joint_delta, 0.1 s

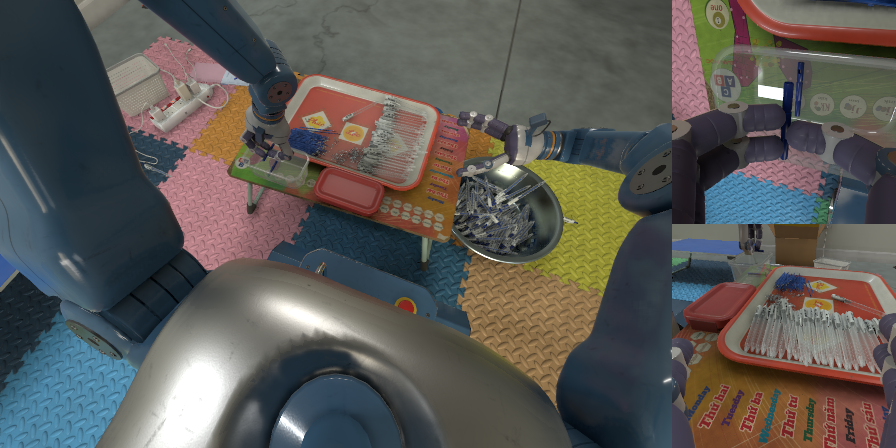R joints 104 11 55 66 -97 -49, 606 -98 383, -18 96 -19, 98 20 7, 126, tips 0 -75 146, 12 74 147, -12 74 147. L joints 153 13 124 -51 -37 128, 433 331 353, 0 29 -96, 0 -96 -29, 1, tips 0 10 129, 12 -7 130, -12 -7 130. Torso joints 106. Camera 122 22 854, 37 15 -92, 37 -93 -1

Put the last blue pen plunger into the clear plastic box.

R499500499500500501500 L484501502481512520499t500499499i500502499m500502499
